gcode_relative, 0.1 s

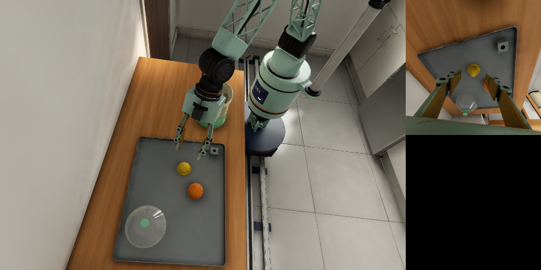R 786 304 111, 32 24 -91, -60 80 0, 78. Base. Camera 1009 666 903, -32 -42 -85, -88 46 10

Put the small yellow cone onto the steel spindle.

G91 G1 X3.6 Y2.9 Z-5.5 A0.2 B0.2 C-0.1 S78.2
